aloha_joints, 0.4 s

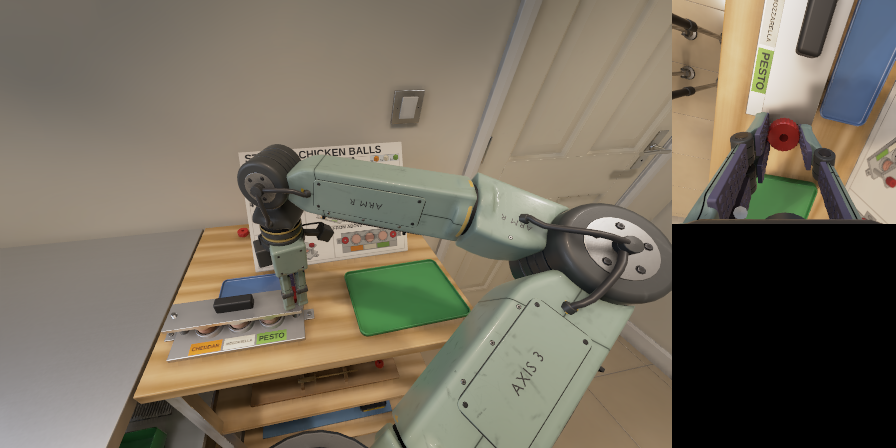R joints 69 111 -66 130 -59 93 142, 548 20 88, 0 0 -100, 97 24 0, 30. Torso joints 593. Base. Camera 242 -15 476, 79 -13 -60, -17 -99 0
[1.199, 1.942, -1.157, 2.261, -1.025, 1.628, 2.485, 0.25, 0.593, 0.000, 0.000, 0.000]

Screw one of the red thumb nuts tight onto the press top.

[1.201, 1.947, -1.154, 2.262, -1.020, 1.627, 2.496, 0.38, 0.593, 0.000, 0.000, 0.000]
